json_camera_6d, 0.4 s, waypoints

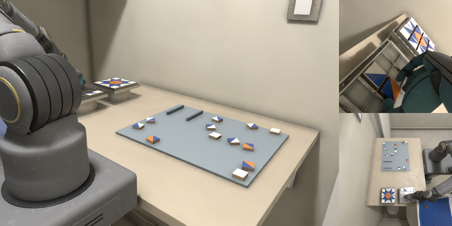R -332 -67 934, -4 93 36, 61 -27 75, 20, tips 14 17 91, 14 62 91, 5 37 62. Base. Camera 346, 3 -93 -36
{"arm": {"position": [-0.332, -0.067, 0.934], "rotation": [-0.793, -0.246, 0.557, 0.608, -0.267, 0.748], "gripper": 0.020, "thumb": [0.014, 0.017, 0.091], "index": [0.014, 0.062, 0.091], "middle": [0.005, 0.037, 0.062]}, "base": [0.000, 0.000, 0.000]}

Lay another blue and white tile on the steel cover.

{"arm": {"position": [-0.305, -0.080, 0.922], "rotation": [-0.768, -0.256, 0.587, 0.640, -0.258, 0.724], "gripper": 0.021, "thumb": [0.013, 0.017, 0.091], "index": [0.013, 0.062, 0.092], "middle": [0.005, 0.037, 0.062]}, "base": [0.000, 0.000, -0.001]}
